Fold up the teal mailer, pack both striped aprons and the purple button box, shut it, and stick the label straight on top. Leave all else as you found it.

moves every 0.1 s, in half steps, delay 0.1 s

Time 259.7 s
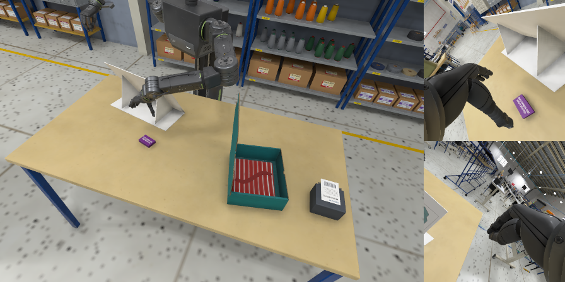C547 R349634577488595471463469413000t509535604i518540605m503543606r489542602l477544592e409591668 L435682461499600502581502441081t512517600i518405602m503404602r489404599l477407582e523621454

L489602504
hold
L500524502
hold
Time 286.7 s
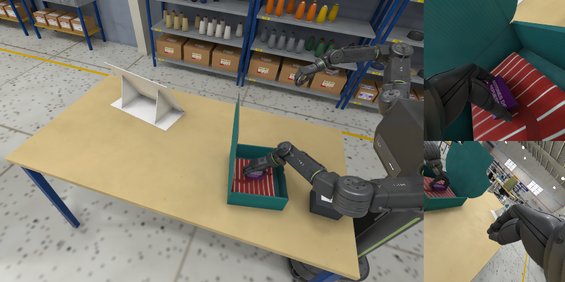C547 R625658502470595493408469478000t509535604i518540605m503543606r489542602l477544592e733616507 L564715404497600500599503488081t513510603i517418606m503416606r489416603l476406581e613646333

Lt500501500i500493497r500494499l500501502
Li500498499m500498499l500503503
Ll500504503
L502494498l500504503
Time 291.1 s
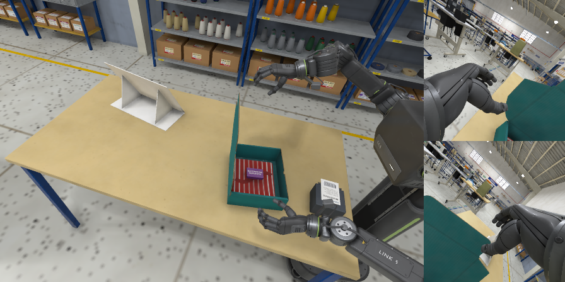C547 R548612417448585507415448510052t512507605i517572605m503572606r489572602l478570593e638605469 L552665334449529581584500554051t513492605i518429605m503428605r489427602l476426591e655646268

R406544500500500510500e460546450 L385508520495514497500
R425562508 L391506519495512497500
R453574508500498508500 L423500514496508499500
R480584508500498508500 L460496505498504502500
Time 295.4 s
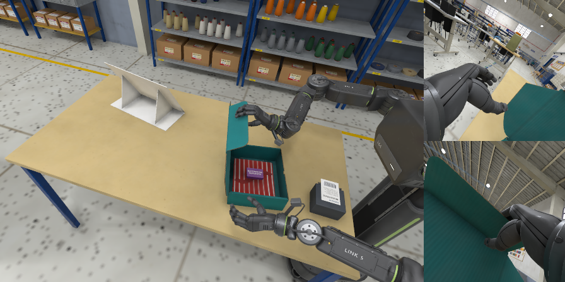C547 R538647416408537511463407504027t513520604i518560606m503560605r490560602l477561592e632642472 L534666337455531584588500547051t513492605i518429605m503428605r489427602l476426591e640644277

Rm501497500r500498500
R502500502500500500500i500497499
Rm500497499r500497500
Rm500497499
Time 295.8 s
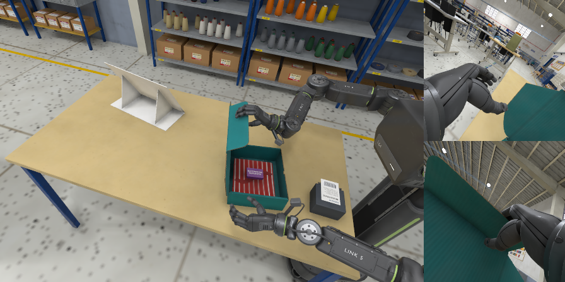C547 R538647416408537511463407504026t513520604i518559605m504559605r490559602l477560592e632642472 L534666337455531584588500547051t513492605i518429605m503428605r489427602l476426591e640644277

Ri500497500r499498500
hold
R502504502498500498500
R508514502496500491500l500498501
R516524502494500480500
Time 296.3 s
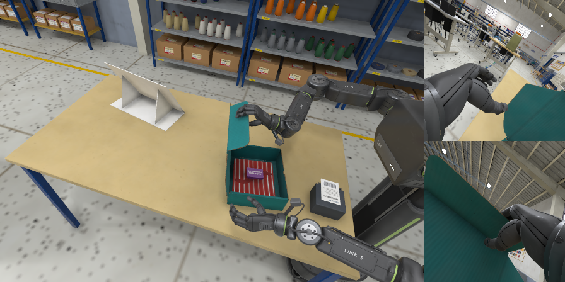C547 R539647416408538511462408504025t513520604i518558606m504558605r489559602l477559592e632642472 L534666337455531584588500547051t513492605i518429605m503428605r489427602l476426591e640644277

R529538500494502470500r501498499
R539548498494502462500m499497499l499499500
R544554497494500462500
R542552497495500466500i499495499m500495499l500502499e507500514
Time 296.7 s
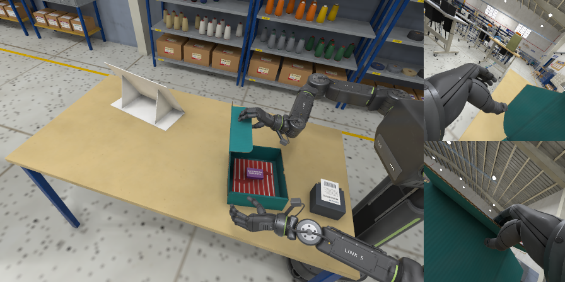C547 R544653416415552510448415506028t513520604i518560606m503562606r490558602l477558592e633642475 L534666337455531584588500547051t513492605i518429605m503428605r489427602l476426591e640644277

R531540499r500499500
Rm500489498r500501500
Ri500494498m500492498l500501500
Ri500496499m500494498
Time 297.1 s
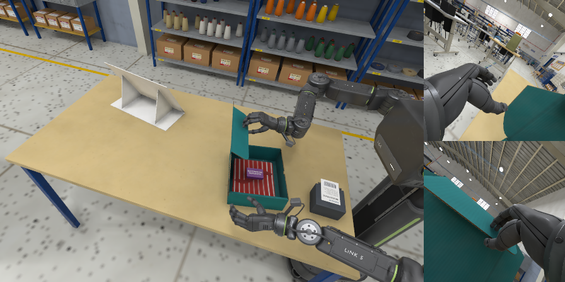C547 R548658415420559509441420507024t513520605i517556605m503558605r490558602l477560592e634642476 L534666337455531584588500547051t513492605i518429605m503428605r489427602l476426591e640644277

R502504502i501500500
Ri501503501
R513508507t500496500i501507501m500502500r500504500l500504500
R547526519500500492500t500491500i500514501m501507501r500510500l500510500
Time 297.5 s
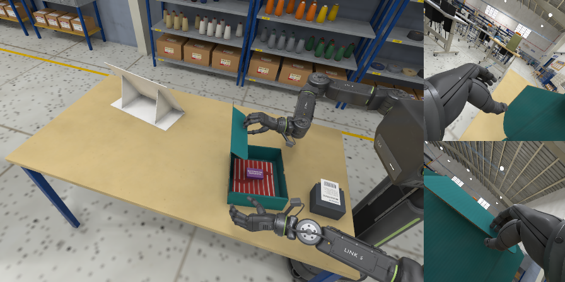C547 R548658415420560509441420507025t513519605i518558605m503556604r490559602l477561592e634642476 L534666337455531584588500547051t513492605i518429605m503428605r489427602l476426591e640644277

R583544531499500487500t500488500i500514500m501515501r500512501l500512500e530514548
R605554542495500485500m501515501r500509500e543516565
R604550550489500485500m500511500r500505500l500504500e549520566
R580536557476500487500e553520565
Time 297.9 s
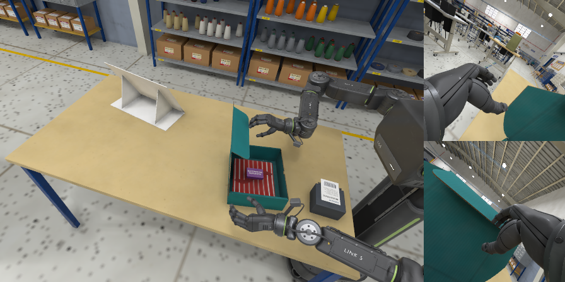C547 R561665420424565508436424509052t513508605i518572605m504573605r490571602l477573592e639644485 L534666337455531584588500547051t513492605i518429605m503428605r489427602l476426591e640644277

R548518560465502490500t500499500m499499500e554514563
R525504565456502494500e555512557
R510496566452504495500m500497500e555510555
R505492569449504497500e556508551
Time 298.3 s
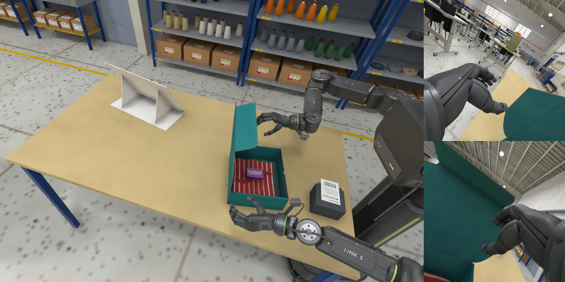C547 R567667429427568495433430524052t513507605i518572605m503573605r490572602l477573592e648647494 L534666337455531584588500547051t513492605i518429605m503428605r489427602l476426591e640644277

R503490568447504499500m500499500e557504549
R501490568447502499500
R501490568447502499500
R501492568447502499500
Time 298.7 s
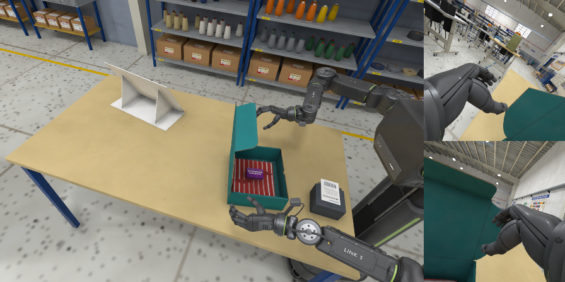C547 R567666439428565477432441543052t513507605i518572605m503572605r490572602l477573592e657647502 L534666337455531584588500547051t513492605i518429605m503428605r489427602l476426591e640644277

R501492568447504499500
R501492568447504499500
R501492568447504499500
R501492568447502499500
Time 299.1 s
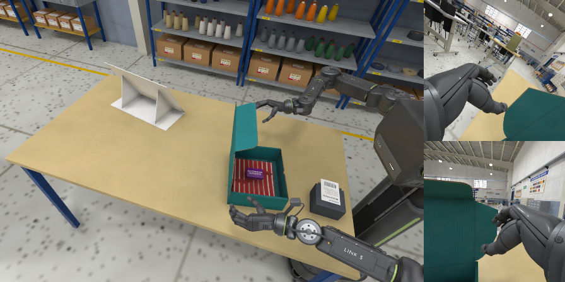C547 R567665448428557461433456559052t513507605i518572605m503572605r490572602l477573592e665648507 L534666337455531584588500547051t513492605i518429605m503428605r489427602l476426591e640644277

R502492566447502499500
R502492566447502499500e543490520
R502492566447504499500e539492517
R502492566447504499500
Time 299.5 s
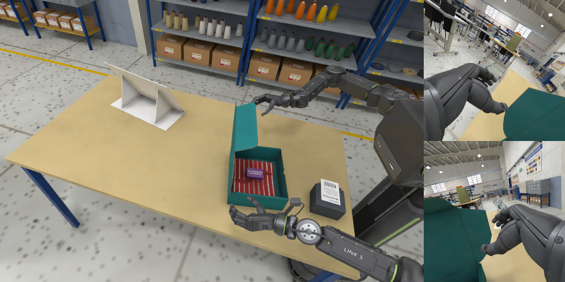C547 R566663458428545447433475570052t513507605i518572605m503572605r490572602l477573592e673647511 L534666337455531584588500547051t513492605i518429605m503428605r489427602l476426591e640644277

R498494565449502497500
R485498558454500496500 L499498506
R464502551462496496500 L491498512
R428514537477490495500 L480500524500502500500
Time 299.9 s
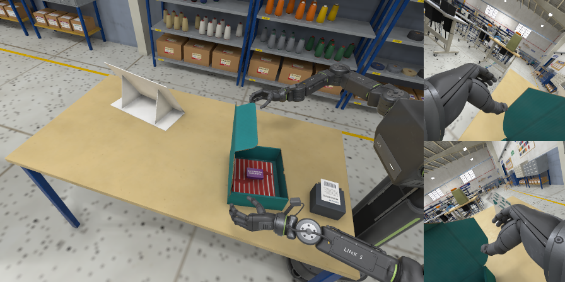C547 R563663468429531436432497574052t513507605i518572605m503572605r490572602l477573592e677647512 L534666338455531584588500547051t513492605i518429605m503428605r489427602l476426591e640644277

R397520522489484495500 L471502537498502500500
R378526506499482496500 L467502546
R384520489503484497500 L473502558
R414512461e411488450 L485500568500498500500
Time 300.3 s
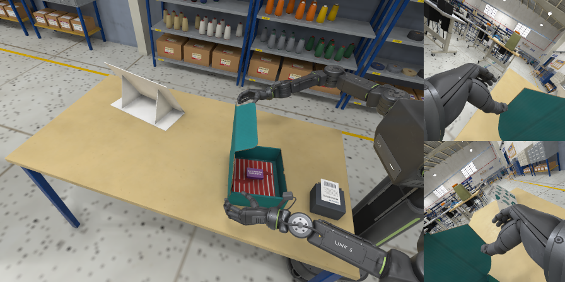C547 R548666469436530429426501567052t513507605i518572605m503572605r490572602l477573592e664647507 L529666344456532584589500546051t513492605i518429605m503428605r489427602l476426591e634644282

R449502435502498500500 L499498580
R473498416502504500500 L507496588502496500500
R486498417 L512498585502494500500
R491498439 L509498561
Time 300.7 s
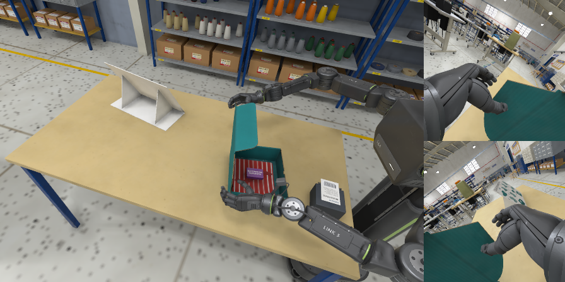C547 R541667458436531429426501567052t513507605i518572605m503572605r490572602l477573592e656649501 L529666357455532583588500548051t513492605i518429605m503428605r489427602l476426591e630649288

R495498466500502502500
hold
L503498503502500502500
hold
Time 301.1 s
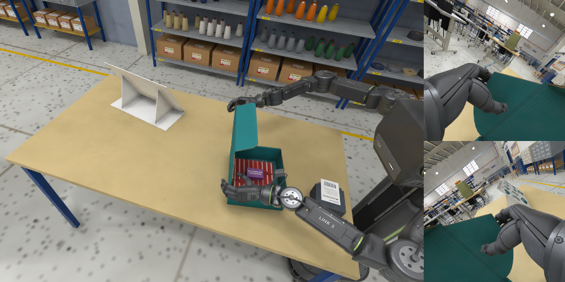C547 R540667454436531430426500568052t513507605i518572605m503572605r490572602l477573592e654650499 L529666361454531583587500549051t513493605i518429605m503428605r489427602l476426591e629651290

hold
hold
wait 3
R503498497 L502498498
hold
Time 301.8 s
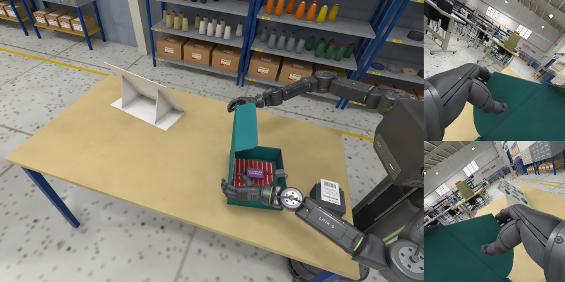C547 R540667454436531430426500568052t513507605i518572605m503572605r490572602l477573592e654651499 L529666361454531583587500549051t513493605i518429605m503428605r489427602l476426591e629651290

hold
hold
hold
R504500491497514503500t500504500i500496500m500496500r500496500l500497500 L505502505503486503500t500497500i500504500m500504500r500504500l500506500e498518510
R505502485494530507500t500509500i500490500m500490500r500490500l500491500 L508502512507472506500t500491500i500510500m500510500r500509500l500511500
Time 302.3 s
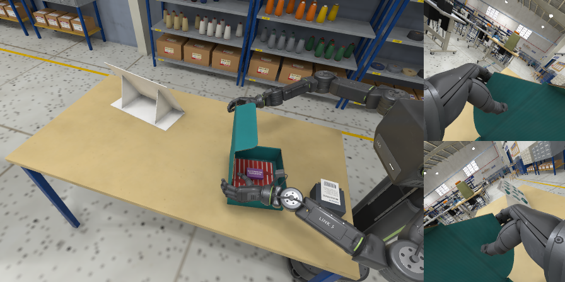C547 R540667453434530432428500570048t513509605i518570605m503569605r490570602l477571592e654651499 L529667361451530582586500551048t513491605i518431605m503430605r489430602l477430592e629652290

R506502481492542510500t500512500i500488500m500488500r500488500l500489500e489578465 L511502517510458508500t500489500i500512500m500512500r500512500l500512500e497566534
R506500481491548514500t500503500i500498500m500499500r500494500l500495500e486588454 L513500517512452511500t500496500i500501500m500504500r500507500l500504500e496580546
R508500481491550514500t501513498i499494499m500497499r500495500l500495500e483588445 L515500518512450511500t500492498i500504499m500502499r500506500l500504500e496584556
R512500484493552513500t500502500i500496500m500496500l500498500e481584436 L517498516510450510500t501481495i500511498m500505499e496582565
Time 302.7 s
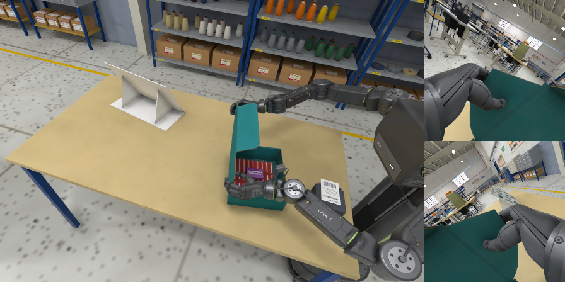C547 R540667451417523448447500585029t513519604i517561605m503562605r490560602l477563592e653663494 L530667363432524569571501570030t513481604i518439605m503439605r489440602l476437591e629662295

R516498483494552509500i500499500m500499500r500497500l500501500e479576430 L520498513508448508500t503470490i499518496m500509498r500505500e494576572
R518498483497552505500t501511497i500496499m500498499e476570423 L522498513507448506500t503473490i499515496m500508498e494570581
R520498482497554503500t502523492i499490497m500496498l500499500e473564416 L524498511503446503500t503480493m500506498r500505500l501504500e493564589
R522500482498554502500i499489497l500499500e471558410 L524500511502446502500t501491498i500505500m500503500r500505500l501502500e493560597
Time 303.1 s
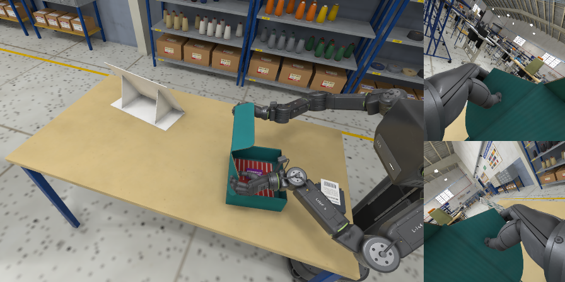C547 R542667450407520469468500595020t513525603i517557604m503559604r490558602l477566592e650673483 L532666364417520552553501585006t513467601i517451602m503447603r489445602l477439591e628672305

R520498482498554502500t502517494i500490498m500494499r500497500l500498500e471558399 L524500511502446502500t500499500i500500501m500501501r500505500l500502500e497560608
R520498482498552502500t502512497i500494499r500496500l500497500e480570377 L524500511502448502500t500502501i500498502m500499502e514578630
R524500477500542502500t501508498i500497500m500498500r500496500e492572377 L531502517502458500500t500503501i500498501m500498501e529580627
R531502470500528500500t501503500i500500501m500501501r500497500l499500500e509570387 L538504521m500500501r500503500e539576611
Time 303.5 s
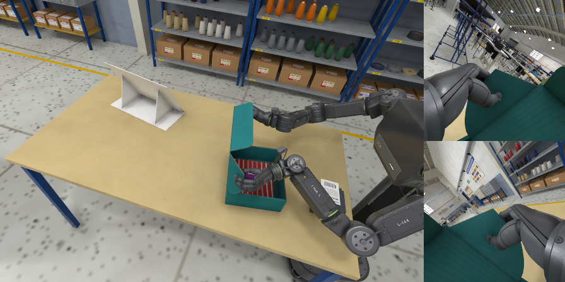C547 R545667448402519495495500600012t513529602i517554604m503553603r490554602l477565592e647683468 L535666366406519528528500596010t513470603i517448604m503447604r489449602l477440591e629683322

R539504464500512500500t501500500i500501501m500503501e521560413 L549504527500488498500t500503501e543562581
R542504456500498500500t501497501i500501501m500503501r500499500e528552439 L552504532500502500500e545554555
R540502460500482500500t500497501i500499500m500501501l500499500e534542475 L549502527500518500500t500508501i501493501m500494500r500493499l500500501e546546524
R534498465500470500500t499491502i500503501m500503501r500505500l500494500e539536498 L542498522500530500500t500507501i501494501r501493499e540538495
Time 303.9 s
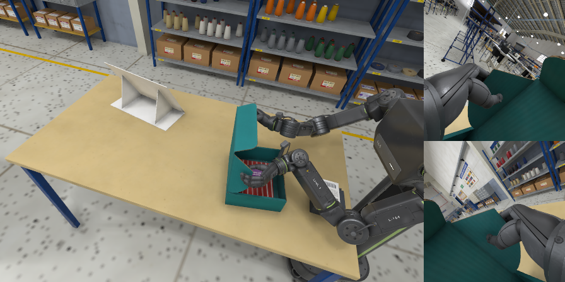C547 R551667443402520495495500600016t513528603i517556605m503556604r490555603l477566592e651692458 L542667369406520527528500596015t513474603i517446605m503446605r489446604l477440592e636692331

R524496477500472502500i500503501m500502501r500505499l500493500e531524507 L530496515500528500500m500495500r501493498
R516494485i500504501l501493500 Li500499500m500498500r501496498l501501500
Rt500498500i500501500l501494500 L511496505
Rr500499500 Lr500501499
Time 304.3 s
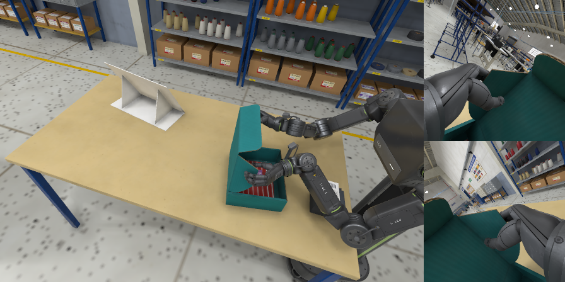C547 R553667440403519484484501599026t512521604i518559606m503558606r490560602l476561592e655695459 L545667371410520538539500592027t512479604i518440606m503439605r490438601l477438592e640695329

R503498497500498500500i500499500 Lm500502500r500503501l500501499
Li500503499
Rr500499500l502496499 Lm500503499r500503501l500502499
R502498500 L502498500m500503499
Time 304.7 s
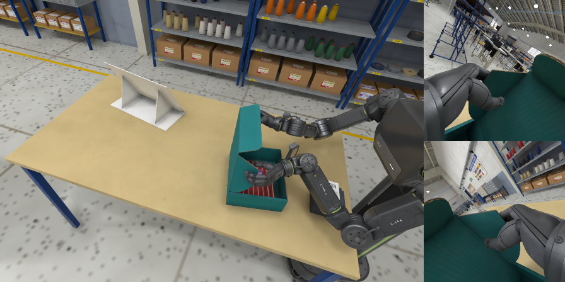C547 R554667440403519483483500599025t512520604i517558606m503558605r490559602l476560592e655695459 L546666371410520538539500592026t512479604i518441605m503440606r490440602l476439591e640695329

Li499503500r499503500l501502500
Rl502497500 Ll501501500
L504498501m500502500
Rl502498500 Lm500502500r500502499
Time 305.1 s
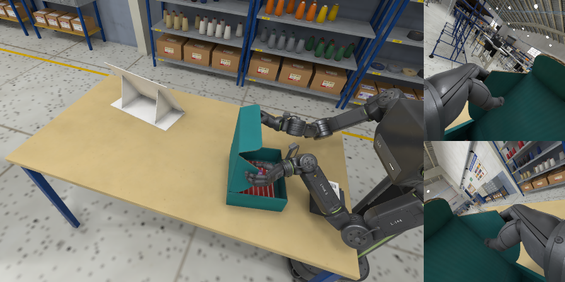C547 R553667440403519483483500599025t512521604i517558606m503558605r490559602l477559592e655695459 L546666371410520538539500592025t512479604i517442605m503441605r489441603l477440591e640695329

hold
R508494493500492500500e506504501 L509496506500510500500l500499500e507504497
R517490487500478500500l501498500e521512507 L518494512500524500500i501502499e519514490
R520488482502464500500e528514521 L523492517500538500500m501502499e522514476
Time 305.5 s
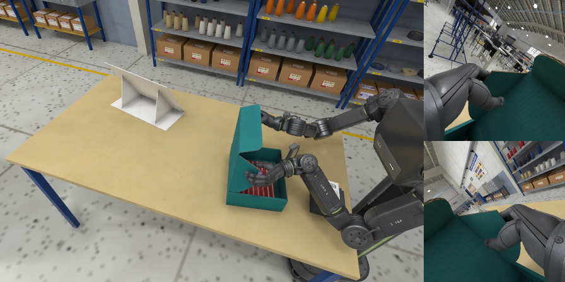C547 R554667439404520480479500598025t512521604i517558606m503558606r489559602l477560592e656696459 L546666371411520542543500590025t512479604i517442605m503442605r489442602l477440591e641696328

R521490478502454498500 L524492522500546498500r501501499
R516490473502450498500 L521492525498552498500
R511494470501448496500i500498499l500501500 L517494526497552497500i500503500r500499500
R508496475501458496500m500497499l499502500 L513494523497544497500
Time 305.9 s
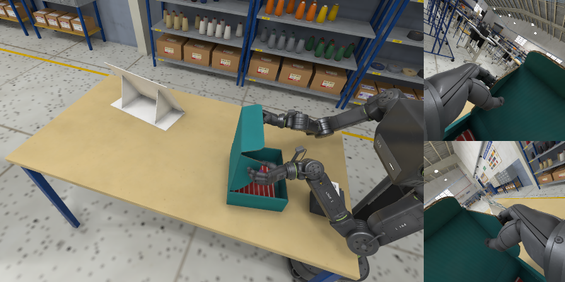C547 R557666434414521454453500588028t512521604i517561606m503560606r489559602l478558592e660696466 L550666376427522565566500575026t512479604i518440606m504442605r490442601l477440591e643697322

R506496483500472498500i500496499 L511496515i500504500r500499501
Ri500495499 Li500506499
Rm501496499 L505498503500506500500m499501500
Ri501494499l500501500 Li500507499m499499501
